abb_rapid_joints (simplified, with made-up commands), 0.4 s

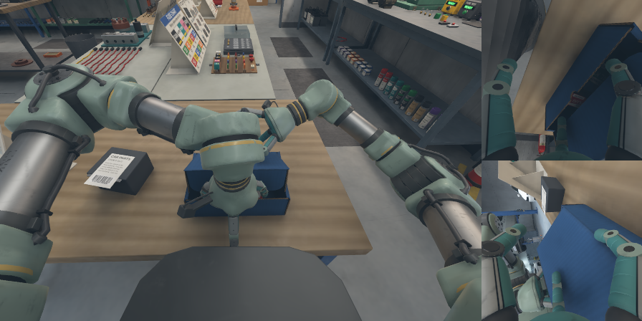R joints 67 30 -57 85 -82 85 -55, 507 3 135, -23 88 -41, -38 -47 -80, 114, tips 0 -68 147, 51 36 147, -61 23 146. L joints 97 13 -87 132 -128 115 141, 337 14 85, 16 1 -99, 48 87 8, 142, tips 0 81 147, 71 -41 147, -71 -41 147. Torso joints 251. Base. Head 0 46. Camera 107 -1 488, 69 0 -72, 0 -100 0
T_ROB_R: MoveAbsJ [66.9,29.8,-57.1,84.8,-81.9,84.9,-55.5], v10, fine, tool0;
T_ROB_R: g_MoveTo 114.2;
T_ROB_R: Set_thumb [0.0,-68.3,147.0];
T_ROB_R: Set_index [51.1,35.7,146.6];
T_ROB_R: Set_middle [-60.6,22.5,146.2];
T_ROB_L: MoveAbsJ [96.9,13.4,-87.2,131.6,-128.3,114.8,141.1], v10, fine, tool0;
T_ROB_L: g_MoveTo 142.1;
T_ROB_L: Set_thumb [0.0,81.0,146.8];
T_ROB_L: Set_index [71.1,-41.3,146.9];
T_ROB_L: Set_middle [-71.0,-40.6,146.5];
Set_torso [251.4];
Set_base [0.0,0.0,0.0];
Set_head [0.1,46.0];

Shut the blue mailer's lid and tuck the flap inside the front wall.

T_ROB_R: MoveAbsJ [61.7,34.8,-55.8,99.8,-90.1,71.7,-57.1], v150, fine, tool0;
T_ROB_R: g_MoveTo 122.4;
T_ROB_R: Set_thumb [0.0,-69.0,146.2];
T_ROB_R: Set_index [58.2,34.0,146.8];
T_ROB_R: Set_middle [-57.9,45.0,145.1];
T_ROB_L: MoveAbsJ [97.5,12.6,-84.0,132.8,-125.3,116.3,142.7], v40, fine, tool0;
T_ROB_L: Set_thumb [0.0,83.0,145.9];
T_ROB_L: Set_index [71.0,-41.3,146.9];
T_ROB_L: Set_middle [-76.8,-39.9,144.3];
